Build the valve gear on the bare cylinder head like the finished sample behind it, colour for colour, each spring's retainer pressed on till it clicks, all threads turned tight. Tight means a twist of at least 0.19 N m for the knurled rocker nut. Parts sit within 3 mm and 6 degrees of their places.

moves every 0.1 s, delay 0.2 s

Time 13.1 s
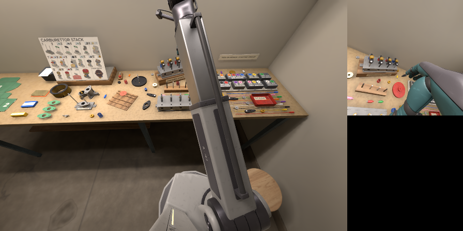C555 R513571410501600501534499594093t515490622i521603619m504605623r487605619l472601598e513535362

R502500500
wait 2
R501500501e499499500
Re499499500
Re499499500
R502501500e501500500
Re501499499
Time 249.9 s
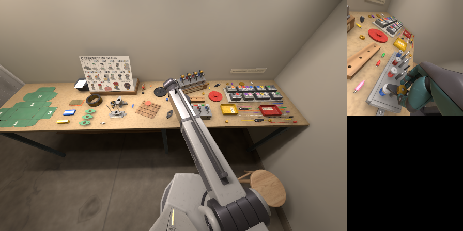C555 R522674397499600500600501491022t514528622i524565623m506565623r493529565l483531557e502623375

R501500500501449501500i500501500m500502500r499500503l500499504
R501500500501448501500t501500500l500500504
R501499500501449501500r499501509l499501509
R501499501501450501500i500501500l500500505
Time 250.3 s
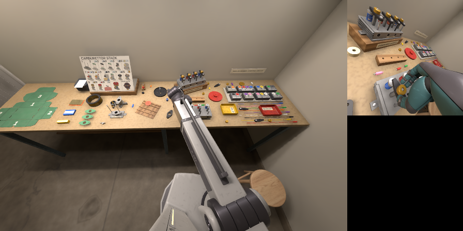C555 R522674397499600499577501564027t514525622i524568623m506568623r492529567l483531559e509623356

R502500501501449502500r500502506l500500506
R502500501501449502500r500501503l500501506
R502499501501449502500r500501503
R501499501501449502500
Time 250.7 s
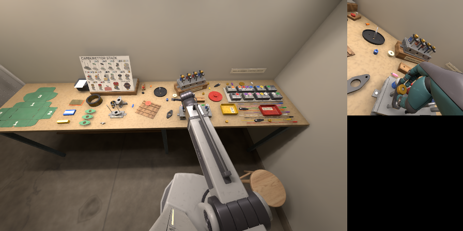C555 R521674397500600498510502599028t515525622i524569623m506569623r492530575l482531566e525622346

R501499501501448502500
R502499501501449502500
R502499501501449502500
R502499501500449502500
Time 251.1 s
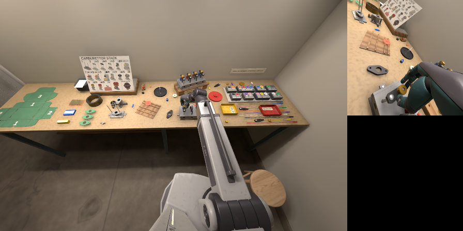C555 R521674397501600499438501579028t515525622i524569623m506569623r492531578l482532570e541623352

R501499501499448501500
R501499502499448501500
R501499501499448501500
R502499501499448501500
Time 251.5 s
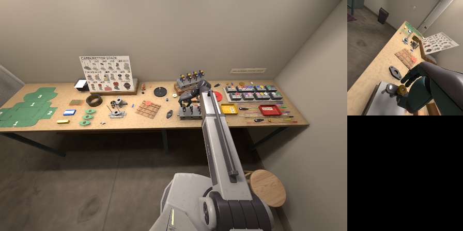C555 R521674397501600500401501513028t515525622i524569623m506569623r492531578l482532570e549623370

R502499501499449501500
R501500501499461501500
R501500500499481500500
hold
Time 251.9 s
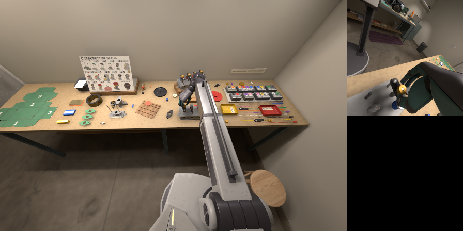C555 R521674398501600501419501442028t515525622i524569623m506569623r492531578l482532570e544623390

R501499500
hold
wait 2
R501500500
hold
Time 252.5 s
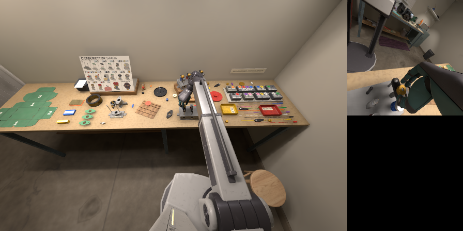C555 R521674397501600500425501434028t515525622i524569623m506569623r492531578l482532570e541623394

hold
R501501500t500504500i500497500m500495500
R501502500t500505500i500496500m500494499
R501502500500501500500t500505500i500496500m500494499
Rt500505500i500495500m500494500
Rt500499500i500495500m501500500
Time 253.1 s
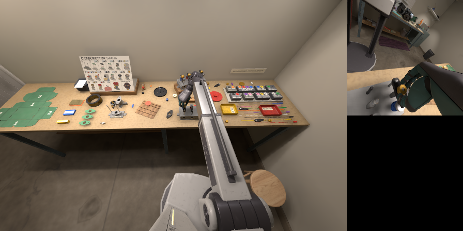C555 R521674397501600500425501434022t515528622i524566623m506565623r492531578l482532570e541623394

R501500501500501500500
Rt501507498i499499500m500496498
R502500500500504501500t502514496i499495499m499492497r500499497l501500498
R502500500500522500500t502520493i498491498m499489496r500499496l501499496
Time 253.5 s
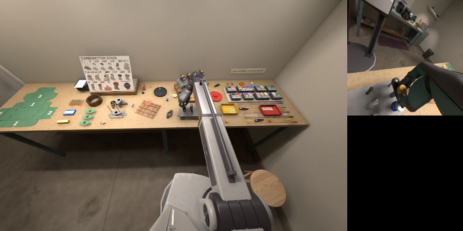C555 R521674397501600500424501435020t515528622i524563623m507564623r492531578l482532570e541624394

R501500500500541500500t502514495i499493498m499491497r500499496l502499496
R501500500500549500500t502514495i499493498r500499496l502499496
R501500500500551500500t502517495i498492498m500490497r500499496l501500496
R501500500500551500500t502519494i498491498m500490496r500499496l501499496
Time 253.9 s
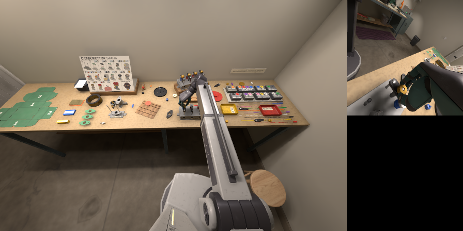C555 R521675397501600500404501472017t515531622i524562623m506562623r492530575l483531566e546624386

R501500500500551500500t502520493i498490498m500489496r500499496l501499496
R501500500500551500500r500499496
R501501500501550500500r500499496l500500498
R501501500501551499500r500499496
